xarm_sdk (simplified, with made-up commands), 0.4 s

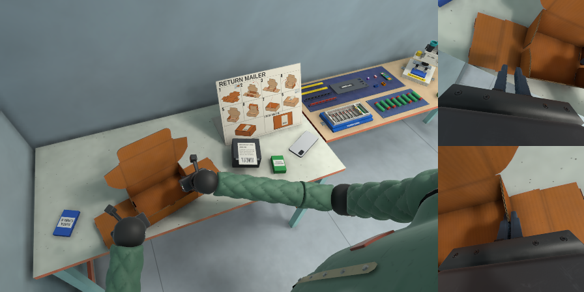R 730 19 28, 66 6 -75, 4 -100 -5, 3. L 631 283 88, 51 -5 -86, 4 -100 8, 17. Base. Camera 175 268 1007, 50 -37 -78, -55 -83 4
right.set_servo_cartesian([730.2, 18.7, 27.6, -176.5, -41.6, 0.1])
right.set_gripper_position(20)
left.set_servo_cartesian([631.2, 283.5, 88.3, 174.7, -30.6, 5.0])
left.set_gripper_position(128)
base.move(0.0, 0.0, 0.0)

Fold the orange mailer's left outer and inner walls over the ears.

right.set_servo_cartesian([729.5, 16.6, 25.7, -169.7, -41.7, -4.5])
right.set_gripper_position(0)
left.set_servo_cartesian([588.2, 337.8, 55.6, 178.6, -39.0, 3.2])
left.set_gripper_position(185)
base.move(0.1, 0.0, 0.0)
